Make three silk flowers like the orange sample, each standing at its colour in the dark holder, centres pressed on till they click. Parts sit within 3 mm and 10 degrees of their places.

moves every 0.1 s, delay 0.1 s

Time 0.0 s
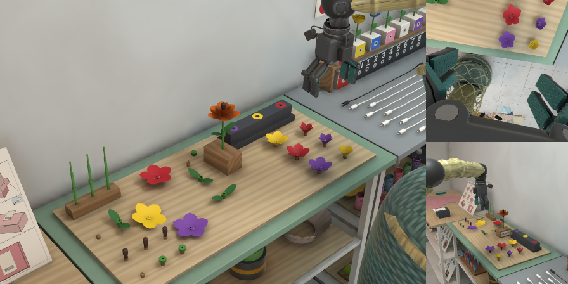C535 R579700601501600500584499554112e696626582

hold
B505500506
B516500521
R497501501 B530501538
R494503503 B540502550
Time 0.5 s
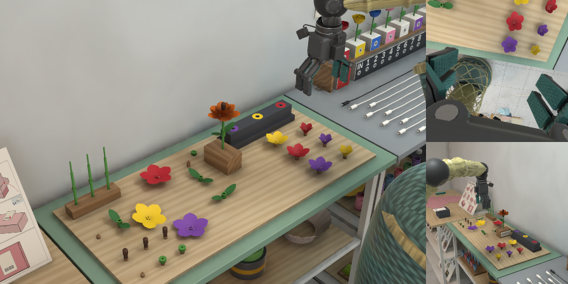C535 R566699604500600500581500559112e684626592

B542502553
B537502547
B527501534
B514500515
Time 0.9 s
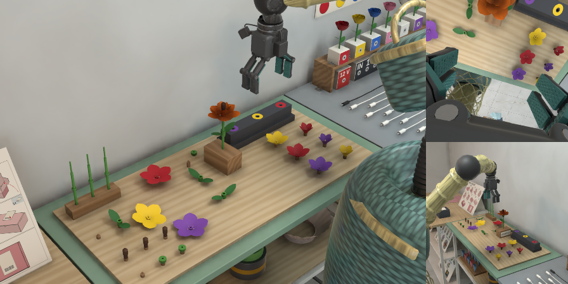C535 R533700608501600500572499570112e654626612

R504498498
hold
hold
hold
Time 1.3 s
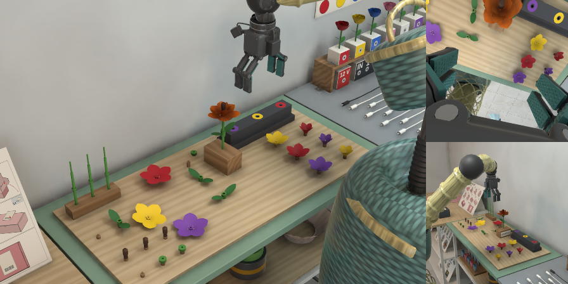C535 R534700608501600500572499570112e653626613

hold
hold
hold
hold
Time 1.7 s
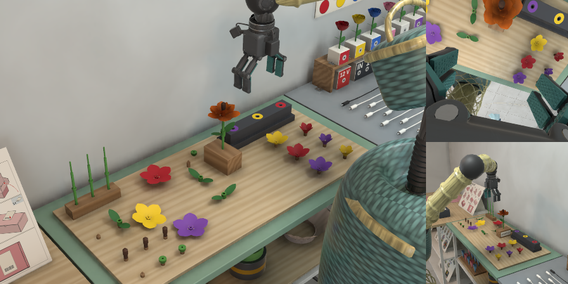C535 R534700608501600500572500570112e653626613

R489501498500500500460
R478501495500500500460
R464502492500501500460
R455503491500501500460e454493497
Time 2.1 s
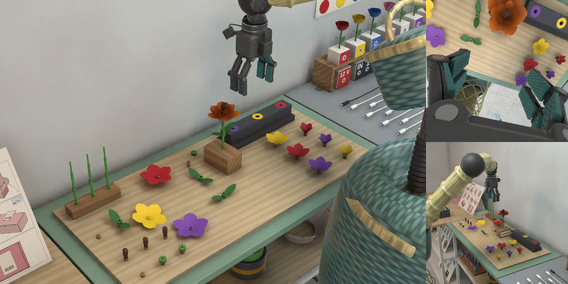C535 R522701606501600500572499569064e643623612

R450504490500501500460e449495497
R447506490e446497495
R446508489e446499494
R447509489500501501500e447501493
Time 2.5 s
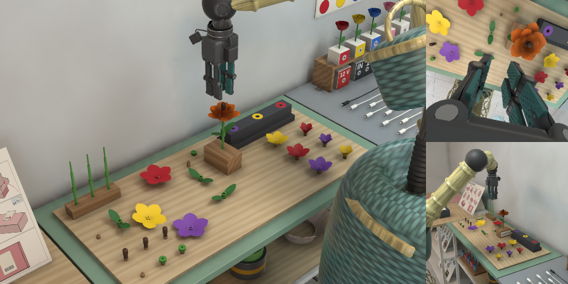C535 R503703602502600500573499568028e619622610

R448511490e448503492
R448513490500501501500e448507492
R448514490e448510491
R448515490501501501500e449512490
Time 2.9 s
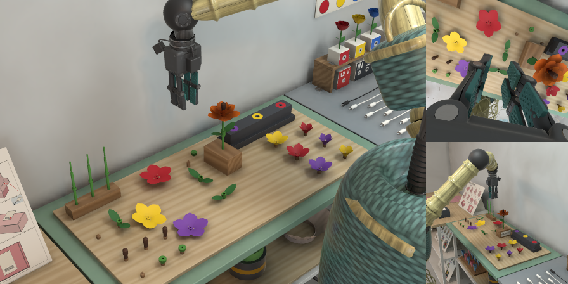C535 R480708598502600499574499567028e596624606

R449517490501501501500e450514489
R449518490500501501500e451517488
R449519490500501501500e452519488
R450521491500501501500e453521487
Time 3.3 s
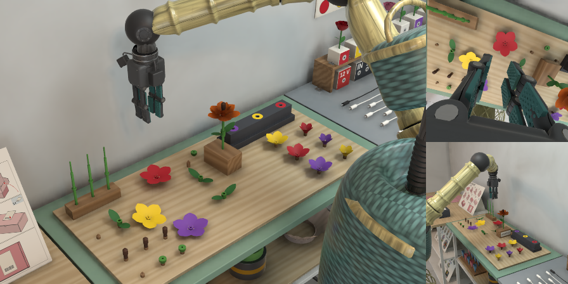C535 R455717593502600499575499566028e574632601

R451522491e454524485
R453523491501501501500e455526484
R458522492e461525485
R465521494500501501500e468522488
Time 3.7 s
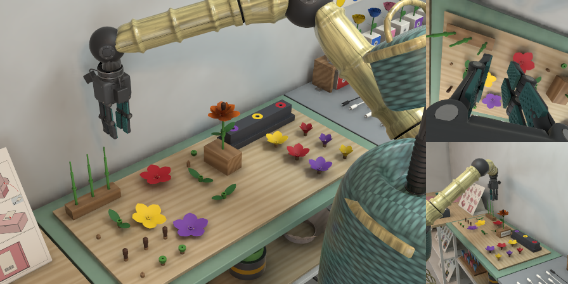C535 R437726589502600500576499565028e554643594

R477523496e477519493
R487526498e486515498
R495524500e493512501
R499518501e497507502
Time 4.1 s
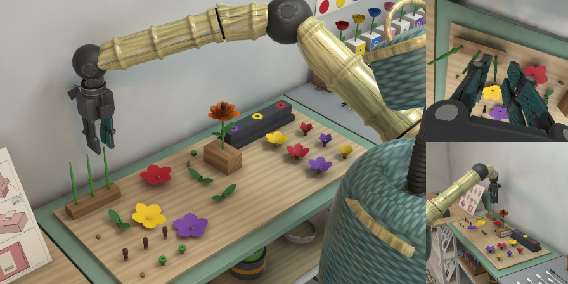C535 R430737588501600499576499565028e547650592

R500510500e499503502
Re500500501
hold
hold
R501506500
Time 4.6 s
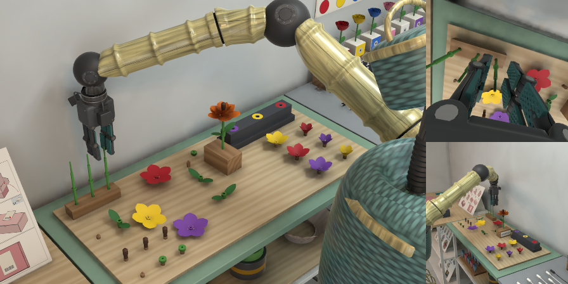C535 R430739588501600499576500565028e546651593

R501512500
R501513500
R500510501
R501506500
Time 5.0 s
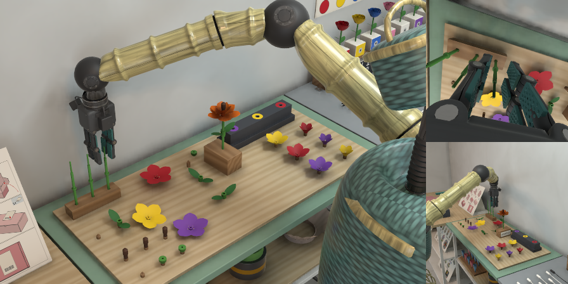C535 R431743588501600499576500565028e546652593

hold
hold
R500499500500500500488
hold
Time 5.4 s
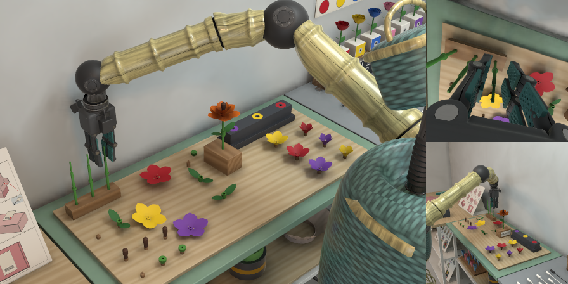C535 R431744588501600499576500565028e546653593

hold
hold
R500500500501500500484
hold
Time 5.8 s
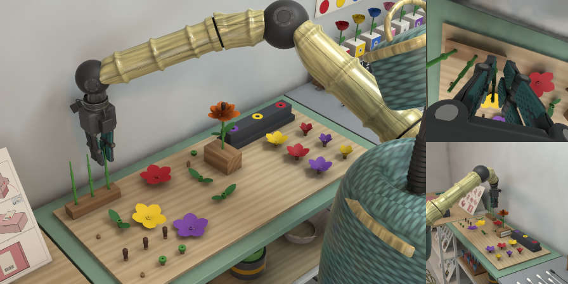C535 R431744589501600500576499565006e546652593

hold
hold
hold
hold
R500489499e503498501
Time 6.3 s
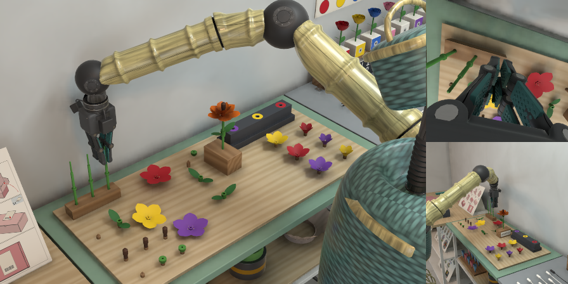C535 R431744589501600500576499565005e546652593

R500479499
R500472500
R501470500
R506473504
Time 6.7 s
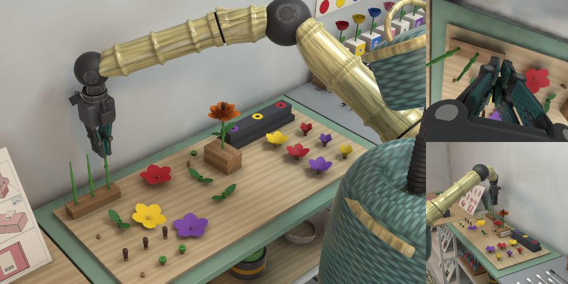C535 R431733588501600500576499565005e548648592

R513478510e515490508
R522484517
R529488524
R536488528
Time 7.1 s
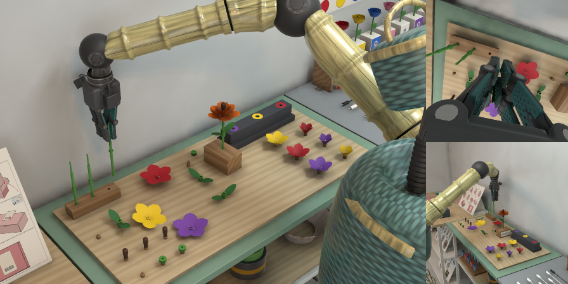C535 R438727594501600500576499565005e557642597

R540488531e539488523
R541487533e541490524
R542489533e540490521
R542489533e541490519
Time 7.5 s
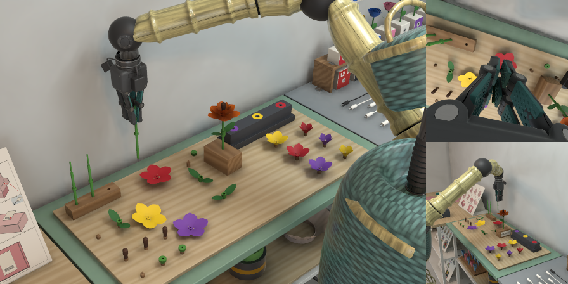C535 R455721608500600500576500565005e575637606

R542490532e540493518
R542492533e541495517
R543494534e541497516
R543495534e540498515
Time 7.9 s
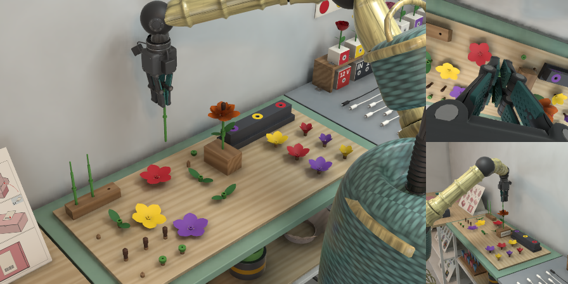C535 R476717624500600500576500565005e593635614

R542494534e540499514
R542495533e539501513
R542497533e539502512
R543498533e539504511
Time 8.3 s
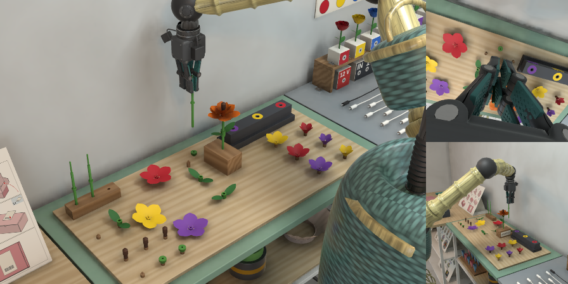C535 R495716639500600500576500565005e611635620

R542499533e538505510
R542500533e537506509
R542500534e537507508
R543501534e536509507
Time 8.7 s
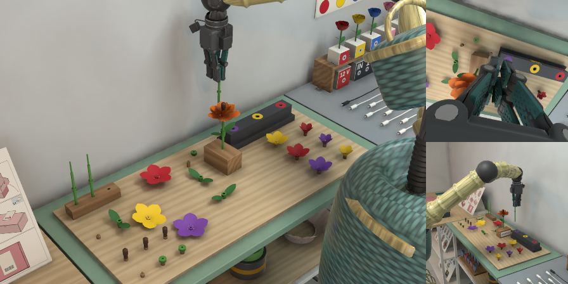C535 R513716653500600500576500565005e628638624

R543502533e536510507
R542503533e534510506
R542505533e532511505
R542506533e532513505
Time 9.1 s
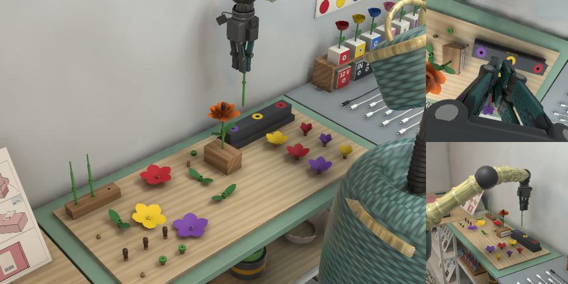C535 R530717666500600500576500565005e644643627

R542507532e531514505
R540507532e528513504
R537508530e525513503
R531509524
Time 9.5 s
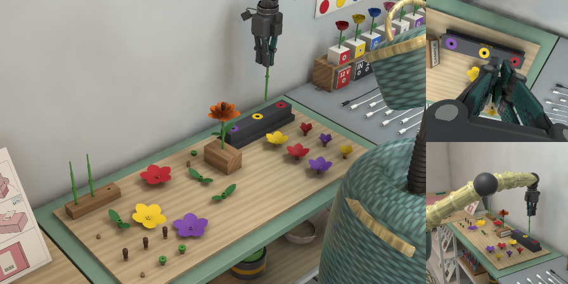C535 R548720681500600499576500565005e657649629

R523510517
R513512510
R505513504
R501509501
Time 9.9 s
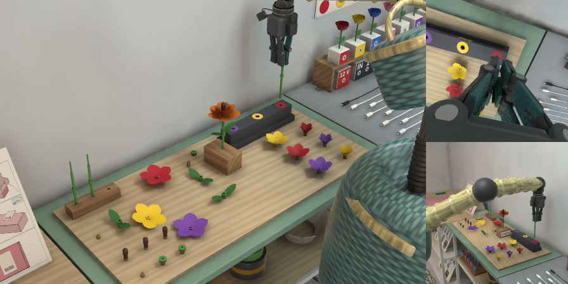C535 R557726688501600500576500565005e661652630

hold
hold
hold
hold
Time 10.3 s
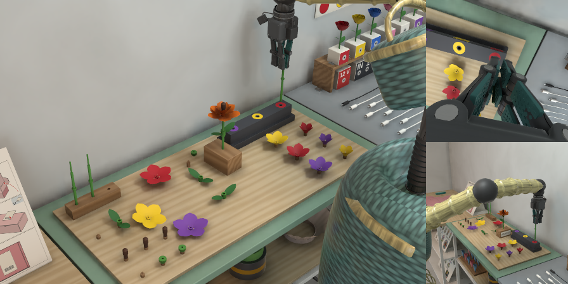C535 R557727688501600500576499565005e661652630

hold
R499499499
hold
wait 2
R500502498
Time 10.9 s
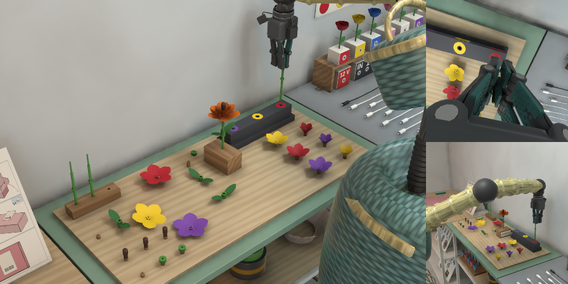C535 R557727688501600500576500565005e660652630

R500506497
R500507498
R500507499
R500508499e502507503
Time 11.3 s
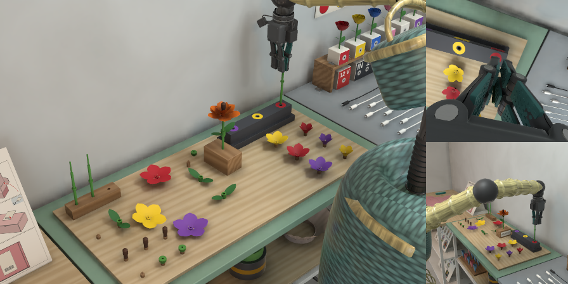C535 R557730687501600500576499565005e661653630

R500509499e502507503
R500513500
R499516500
R499516499
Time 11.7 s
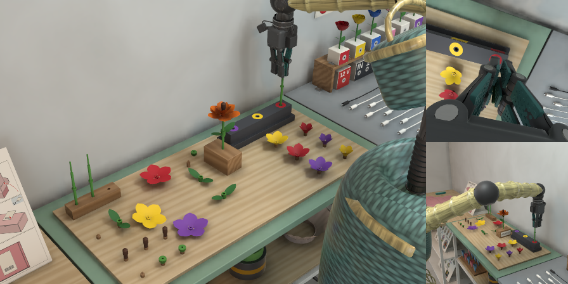C535 R557736687501600500576499565005e661655632

R500512499
R500506499
hold
hold
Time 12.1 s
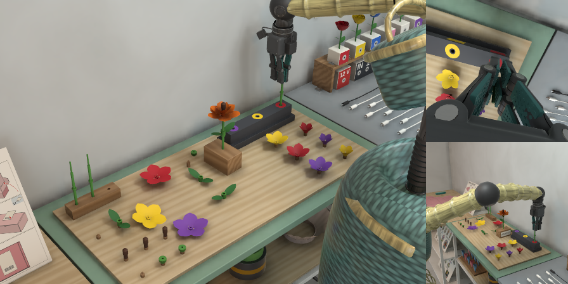C535 R557739687501600500576499565005e660656632

R500499499500500500520
hold
hold
hold
R499494500
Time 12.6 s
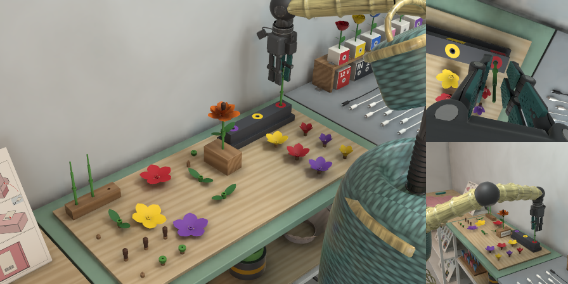C535 R557739687501600500576500565026e661656632

R499484499
R500474499e502494496
R500467499e503492495
R497467497e499490495
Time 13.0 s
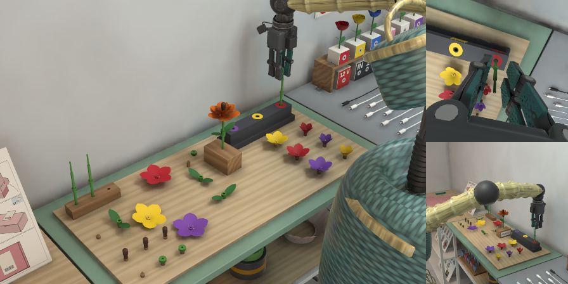C535 R557731687501600500576500565026e661653630

R490473492
R482483485500500500503
R473489479500500500503
R466492473e477489498
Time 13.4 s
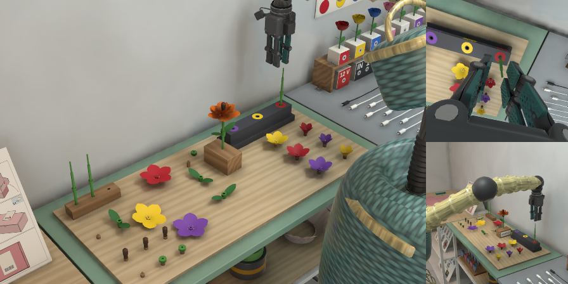C535 R550720681501600500576500565029e656648628

R461492469e473488498
R459492467e471487497
R458492466e468487496
R457494466e467488495
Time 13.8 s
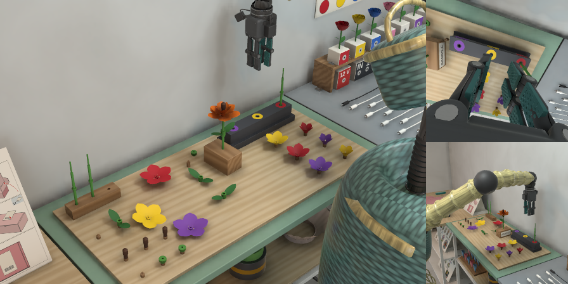C535 R535718669501600500576499565029e644642627

R457494466e466488494
R457495466e465489493
R457496465e464491493
R457498465e464492493
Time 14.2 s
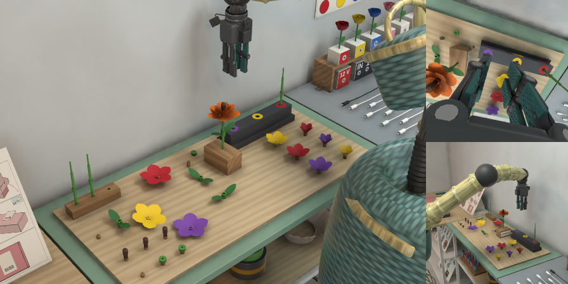C535 R514715653501600500576499565029e628637624

R457499466e463493492
R457499467e462494490
R457499466e462495489
R458500466e461496488
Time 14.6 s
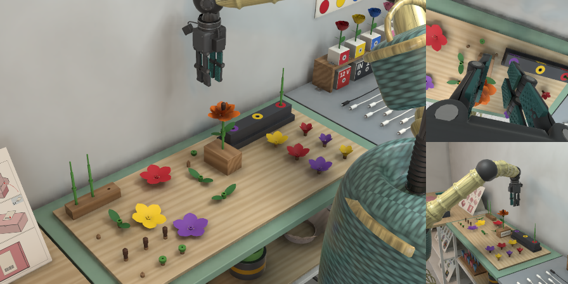C535 R495715638501600500576499565029e611634620

R458502466e461498488
R457503466e460500487
R457504466e460501486
R458504466e460502485
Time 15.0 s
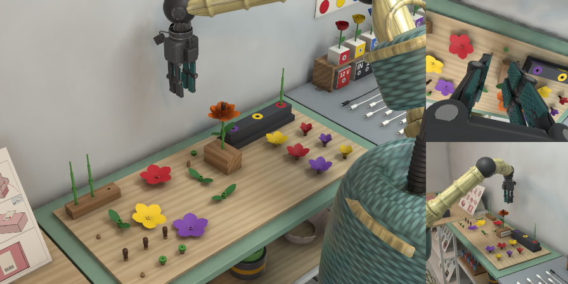C535 R478716626501600500576499565029e593634613

R458504466e460504484
R458505467e460505482
R458506467e460507481
R458507466e459509480
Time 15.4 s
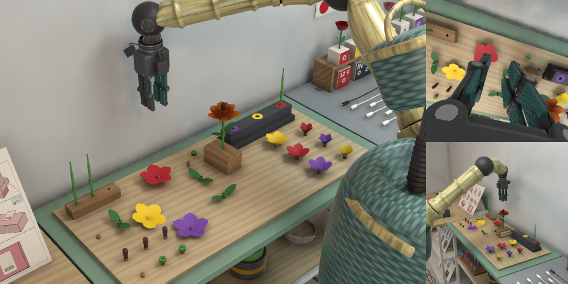C535 R460718611501600500576499565029e575636606

R458508466e460510479
R458510467e460512478
R458511467e460514477
R459512468e461516476
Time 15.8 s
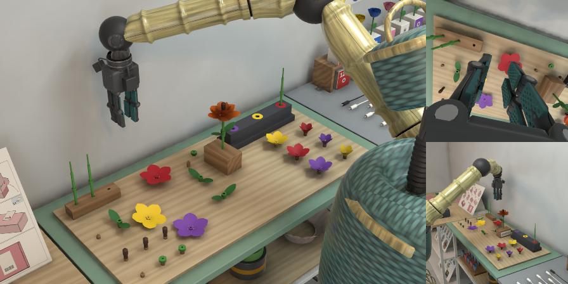C535 R442722596501600500576499565029e557642596

R460511468e462518475
R465511472e467518478
R471511477
R481515485
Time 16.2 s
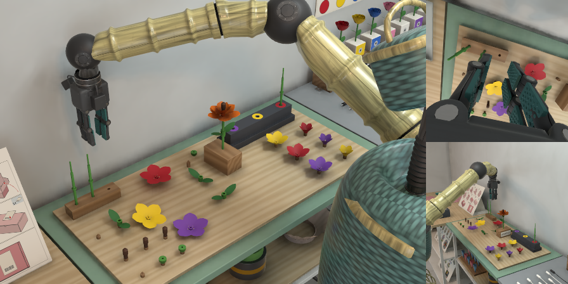C535 R425727584501600500576499565029e542650585

R490522492
R496524497
R499522500
R500514500
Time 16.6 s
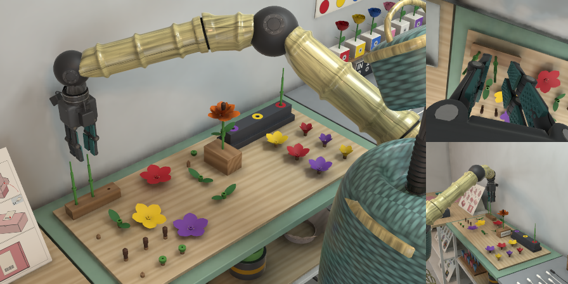C535 R421736580501600500576499565029e538654584

hold
hold
hold
R500500500
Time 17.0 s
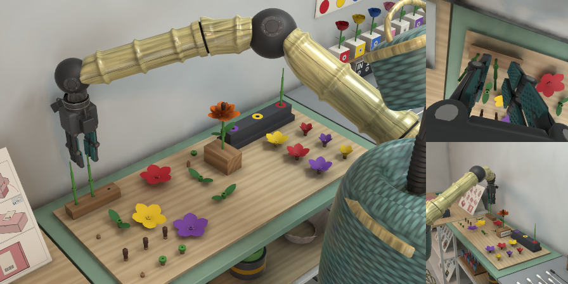C535 R421739580501600500576499565029e538654584

hold
hold
R501500501
hold
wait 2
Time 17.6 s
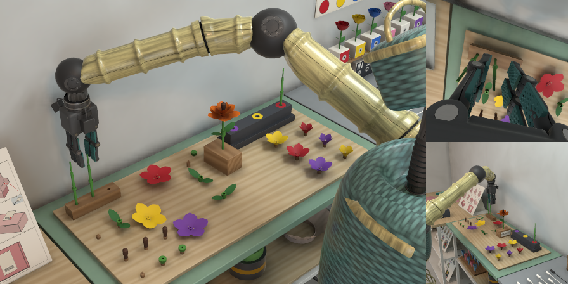C535 R421739580501600500576500565029e538654585

R500506499e499505504
R500512499
R500515500
R500511500
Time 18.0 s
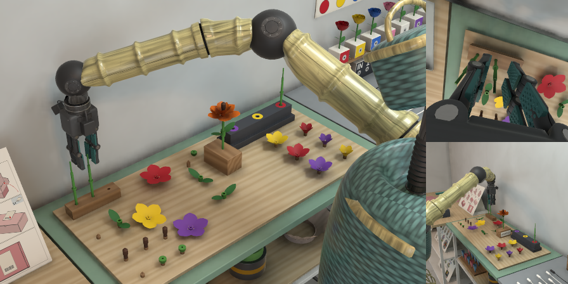C535 R421743580501600500576499565029e537656586

R501505500
hold
hold
R500500500500500500487
